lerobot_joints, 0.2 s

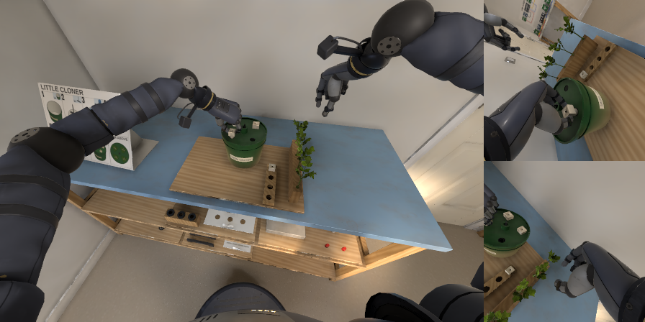R joints 118 60 -98 109 80 -77 51, 547 -269 305, 0 0 -100, 100 -1 0, 18, tips 15 23 124, 15 70 125, 6 44 74, -10 40 66, -22 39 60. L joints 87 23 -82 73 108 -58 -68, 623 -11 179, 36 -11 -93, 26 97 -2, 9, tips 15 -29 124, 16 -62 125, 7 -45 62, -11 -43 56, -22 -42 51. Torso joints 701. Camera 129 -7 561, 67 -5 -74, -8 -100 0
{"right_j1.pos": 118.0, "right_j2.pos": 60.1, "right_j3.pos": -97.7, "right_j4.pos": 108.9, "right_j5.pos": 80.1, "right_j6.pos": -77.3, "right_j7.pos": 50.8, "right_grip.pos": 19, "right_thumb_x.pos": 14.9, "right_thumb_y.pos": 23.5, "right_thumb_z.pos": 124.3, "right_index_x.pos": 15.5, "right_index_y.pos": 69.8, "right_index_z.pos": 125.3, "right_middle_x.pos": 6.4, "right_middle_y.pos": 43.7, "right_middle_z.pos": 74.0, "right_ring_x.pos": -10.0, "right_ring_y.pos": 40.1, "right_ring_z.pos": 66.0, "right_little_x.pos": -21.6, "right_little_y.pos": 38.9, "right_little_z.pos": 59.7, "left_j1.pos": 86.6, "left_j2.pos": 22.6, "left_j3.pos": -81.9, "left_j4.pos": 73.3, "left_j5.pos": 108.0, "left_j6.pos": -58.3, "left_j7.pos": -67.5, "left_grip.pos": 9, "left_thumb_x.pos": 15.3, "left_thumb_y.pos": -29.3, "left_thumb_z.pos": 124.2, "left_index_x.pos": 15.7, "left_index_y.pos": -61.8, "left_index_z.pos": 125.4, "left_middle_x.pos": 6.7, "left_middle_y.pos": -45.0, "left_middle_z.pos": 62.2, "left_ring_x.pos": -10.5, "left_ring_y.pos": -42.5, "left_ring_z.pos": 55.6, "left_little_x.pos": -22.0, "left_little_y.pos": -42.1, "left_little_z.pos": 50.7, "t1.pos": 701.0}

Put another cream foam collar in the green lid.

{"right_j1.pos": 118.1, "right_j2.pos": 60.1, "right_j3.pos": -97.7, "right_j4.pos": 108.9, "right_j5.pos": 80.2, "right_j6.pos": -77.3, "right_j7.pos": 50.7, "right_grip.pos": 19, "right_thumb_x.pos": 15.0, "right_thumb_y.pos": 23.5, "right_thumb_z.pos": 124.3, "right_index_x.pos": 15.4, "right_index_y.pos": 69.5, "right_index_z.pos": 125.3, "right_middle_x.pos": 6.4, "right_middle_y.pos": 43.9, "right_middle_z.pos": 73.5, "right_ring_x.pos": -10.1, "right_ring_y.pos": 40.1, "right_ring_z.pos": 65.7, "right_little_x.pos": -21.7, "right_little_y.pos": 39.7, "right_little_z.pos": 58.8, "left_j1.pos": 85.7, "left_j2.pos": 22.8, "left_j3.pos": -82.1, "left_j4.pos": 73.7, "left_j5.pos": 107.3, "left_j6.pos": -57.5, "left_j7.pos": -67.5, "left_grip.pos": 0, "left_thumb_x.pos": 16.2, "left_thumb_y.pos": -40.8, "left_thumb_z.pos": 121.2, "left_index_x.pos": 17.2, "left_index_y.pos": -51.7, "left_index_z.pos": 121.7, "left_middle_x.pos": 6.7, "left_middle_y.pos": -45.1, "left_middle_z.pos": 62.1, "left_ring_x.pos": -10.8, "left_ring_y.pos": -42.8, "left_ring_z.pos": 55.2, "left_little_x.pos": -21.4, "left_little_y.pos": -41.4, "left_little_z.pos": 50.9, "t1.pos": 701.0}
